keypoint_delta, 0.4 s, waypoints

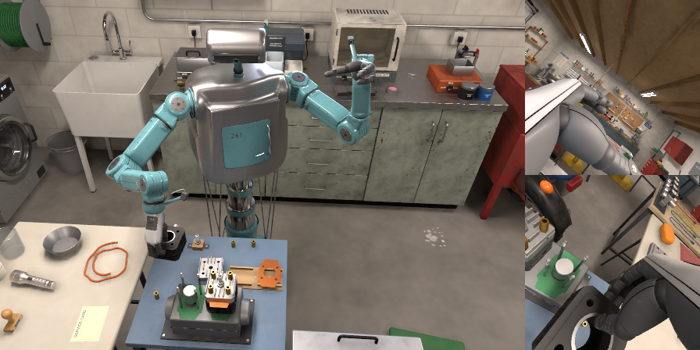R -311 963 853, 5 96 26, -19 27 -94, 21, tips 15 28 124, 21 63 125, 4 64 125. L 222 463 1016, -80 -5 -60, -59 27 76, 96, tips 15 12 123, 21 -106 124, 4 -106 125. Base. Camera 2015, 0 62 78, 100 0 0

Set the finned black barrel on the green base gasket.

R578499397488503489500495516t505540481i499472487m500487494 L500500501 B500500500
